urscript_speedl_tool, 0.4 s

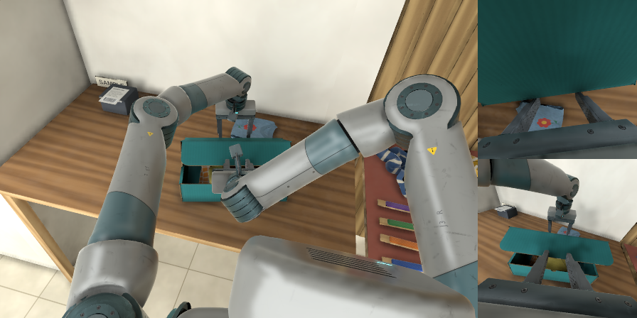R 18 624 609, -3 50 86, 100 0 4, 44. L 10 758 879, 0 99 17, -100 0 -3, 90. Base. Camera 840, 2 70 71, 100 -3 0

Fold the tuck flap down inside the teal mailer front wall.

speedl(in_tool([-0.008, -0.003, 0.012, 0.00, 0.00, 0.00]), a=5) # right
rq_move(168) # right
speedl(in_tool([0.000, 0.000, 0.000, 0.00, 0.00, 0.00]), a=5) # left
rq_move(77) # left
set_base([0.000, 0.000, 0.000])
